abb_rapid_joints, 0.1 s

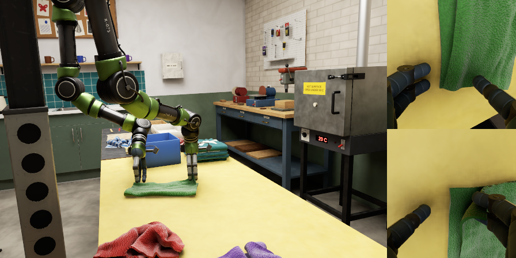R joints -17 3 68 15 -56 131, 441 -122 833, -15 -29 -94, -50 -81 33, 52, tips 0 -35 146, 12 34 147, -12 34 147. L joints -25 -10 74 60 -81 62, 249 -11 833, -15 -30 -94, -50 -80 33, 53, tips 0 36 146, 12 -34 147, -12 -34 147. Torso joints 840. Base. Camera -110 -1116 1227, 49 86 -17, 87 -50 -4
T_ROB_R: MoveAbsJ [-16.8,3.4,68.5,15.4,-55.9,130.6], vmax, fine, tool0;
T_ROB_R: g_MoveTo 52.0;
T_ROB_R: Set_thumb [0.0,-35.2,145.6];
T_ROB_R: Set_index [11.5,33.9,146.7];
T_ROB_R: Set_middle [-11.5,34.0,146.7];
T_ROB_L: MoveAbsJ [-24.8,-10.3,73.8,59.9,-81.1,62.2], vmax, fine, tool0;
T_ROB_L: g_MoveTo 52.8;
T_ROB_L: Set_thumb [0.0,35.6,145.9];
T_ROB_L: Set_index [11.5,-34.2,146.5];
T_ROB_L: Set_middle [-11.5,-34.4,146.7];
Set_torso [840.4];
Set_base [0.0,0.0,0.0];

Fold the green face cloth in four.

T_ROB_R: MoveAbsJ [-17.3,4.0,67.8,15.3,-55.8,131.2], vmax, fine, tool0;
T_ROB_R: g_MoveTo 52.9;
T_ROB_R: Set_thumb [0.0,-35.3,145.6];
T_ROB_R: Set_index [11.5,34.3,146.7];
T_ROB_R: Set_middle [-11.5,34.3,146.8];
T_ROB_L: MoveAbsJ [-23.7,-10.3,73.9,59.5,-82.0,61.8], vmax, fine, tool0;
T_ROB_L: g_MoveTo 52.9;
T_ROB_L: Set_thumb [0.0,35.5,146.0];
T_ROB_L: Set_index [11.5,-34.3,146.5];
T_ROB_L: Set_middle [-11.5,-35.2,146.6];
Set_base [0.0,0.1,0.0];
